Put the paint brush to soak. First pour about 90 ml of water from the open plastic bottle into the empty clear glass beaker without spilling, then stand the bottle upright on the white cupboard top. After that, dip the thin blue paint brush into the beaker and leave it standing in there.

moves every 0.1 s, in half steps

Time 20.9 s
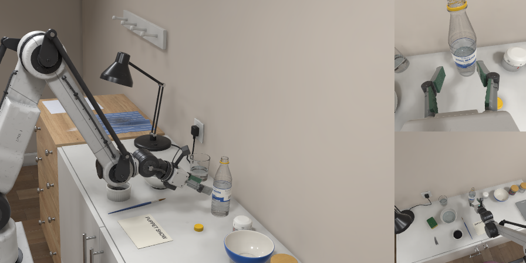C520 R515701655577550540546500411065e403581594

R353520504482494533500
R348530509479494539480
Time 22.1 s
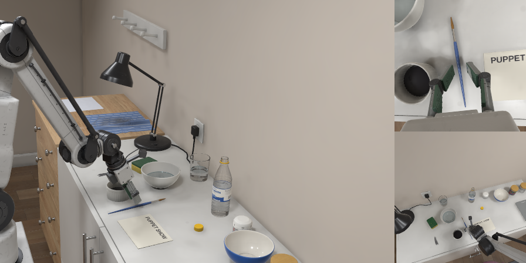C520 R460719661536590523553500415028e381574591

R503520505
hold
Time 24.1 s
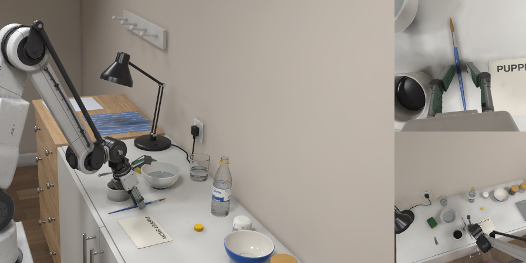C520 R463725663536591523553500415028e389577598

R500514500
R500500500
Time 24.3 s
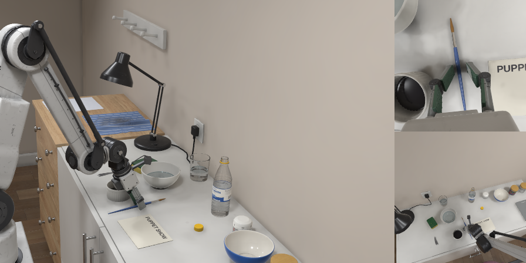C520 R463725663536590523553500415029e390578599

hold
hold
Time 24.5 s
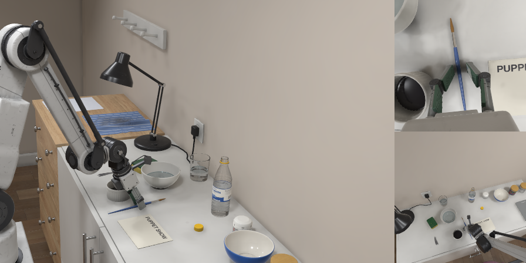C520 R463725663536591523553500415028e389577598

hold
hold
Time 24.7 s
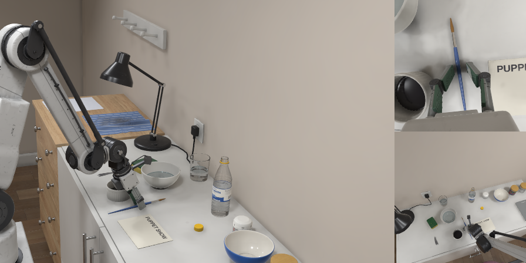C520 R463725663536591523553500415028e389578598

hold
R500500500500500500472
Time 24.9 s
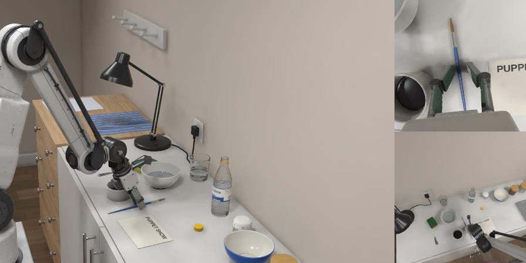C520 R463725663536591523553500415028e389577598

hold
hold
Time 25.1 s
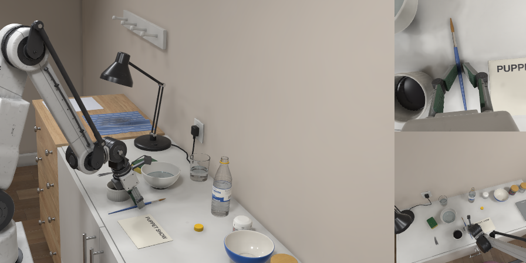C520 R463725663536591523553500415009e389577598

hold
hold
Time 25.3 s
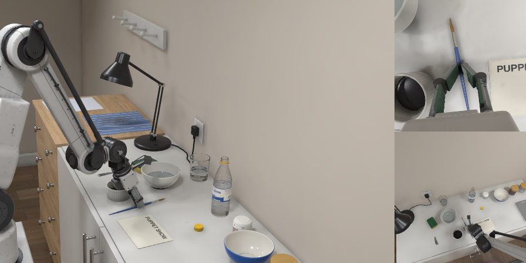C520 R463725663536591523553500415008e389577598

hold
hold
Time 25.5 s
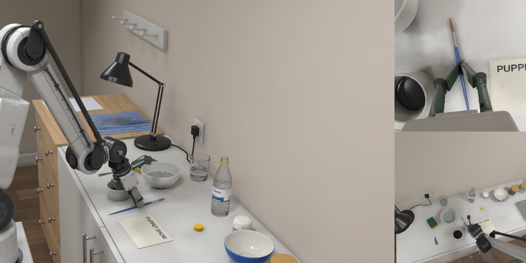C520 R463725663536591523553500415008e389577598

hold
R500492500
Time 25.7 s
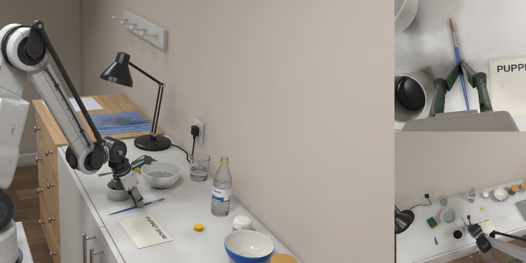C520 R463725663536591523553500415008e389577598

R502480502500502500500
R505460509502504502500
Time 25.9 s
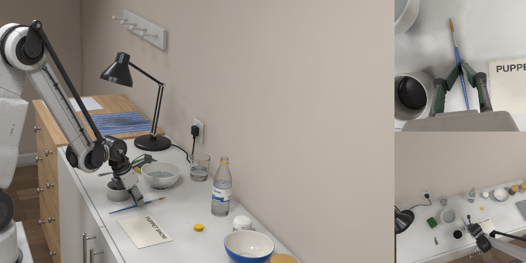C520 R464724664536591522553500415008e388577598

R511442518507510507500
R522424536514518515500
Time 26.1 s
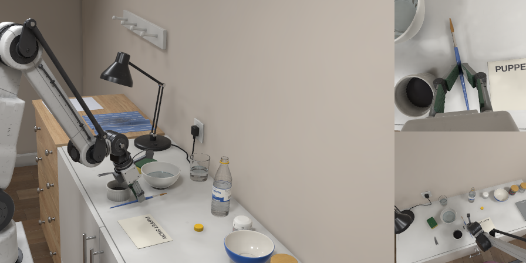C520 R465719665534591523550503414008e386576595

R533412553518526522500
R544408573523534529500
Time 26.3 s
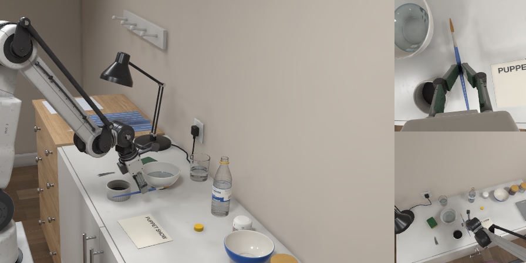C520 R467712670530592525543510410008e383575592

R552410584528538536500
R558412596529542540500
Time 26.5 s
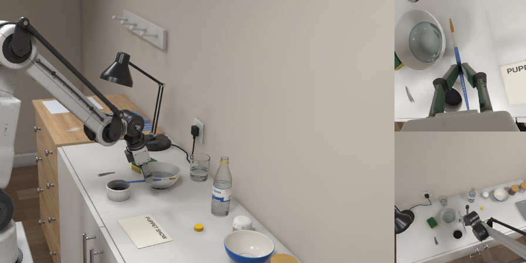C520 R471704677524593529532521407008e383575591

R562416598529544544500
R563418603526544545500
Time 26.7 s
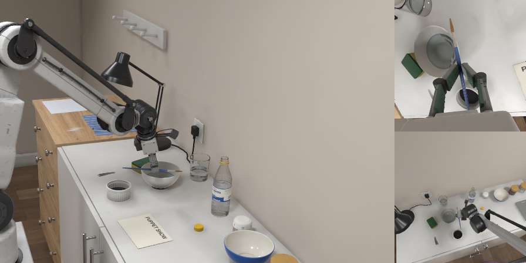C520 R476697685516593533517531406008e386576593

R565422605524544547500
R567426605522544549500
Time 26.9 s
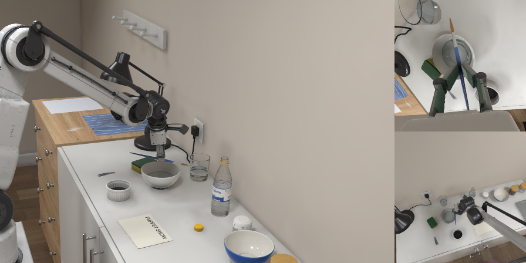C520 R482691693508592538500538407008e390577596

R566428607521542551500
R566432609519542550500
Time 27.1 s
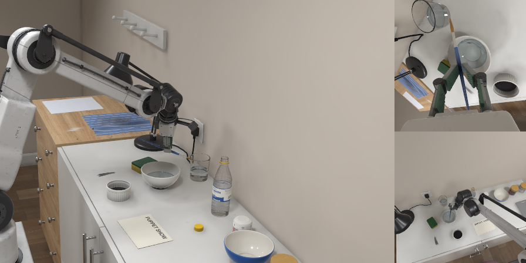C520 R487685702500591542484542411008e396580600

R567436612517540552500
R569442612513538555500
